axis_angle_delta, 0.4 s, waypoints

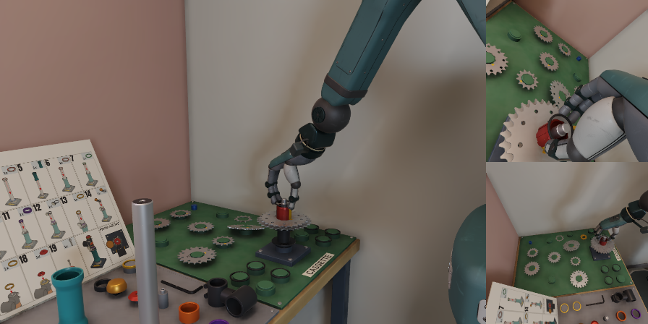R 534 -125 132, 2 -1 -100, 96 -29 2, 35, tips 15 22 124, 21 72 125, 4 72 125. Base. Camera 91 632 405, 58 -79 -20, -81 -59 -1

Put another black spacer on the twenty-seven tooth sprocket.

position: -0.2 0.0 -0.4; rotation: -0.56 0.42 0.71 0.7; gripper: 2.1; thumb: 0.0 0.6 -0.1; index: 0.0 -0.4 -0.1; middle: 0.0 -0.1 -0.1
base: 0.0 0.0 0.0
